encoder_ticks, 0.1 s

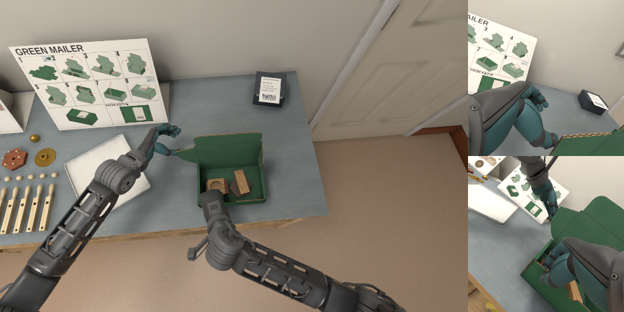R joints 3 14 -65 111 -28 -70 55, 336 74 882, 16 4 -99, 95 28 17, 0, tips 15 41 124, 21 57 125, 4 53 126, -13 51 122. L joints -2 39 -22 107 36 -27 64, 528 176 950, 25 -75 -61, -95 -31 0, 56, tips 15 -11 124, 21 -82 125, 4 -82 125, -12 -82 122. Torso joints 639. Base. Head 0 69. Camera 216 0 1617, 36 0 -93, 0 -100 0
2083,2211,1305,3309,1727,1255,2669,0,15,41,124,21,57,125,4,53,126,-13,51,122,2024,2497,1798,3269,2454,1736,2777,56,15,-11,124,21,-82,125,4,-82,125,-12,-82,122,639,0,0,2048,2047,2830

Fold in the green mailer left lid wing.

2082,2211,1305,3307,1726,1256,2671,0,19,72,107,20,38,117,5,41,119,-12,47,121,2022,2493,1801,3270,2449,1734,2779,56,15,-11,124,21,-82,125,4,-82,125,-13,-82,122,639,0,0,2048,2049,2830
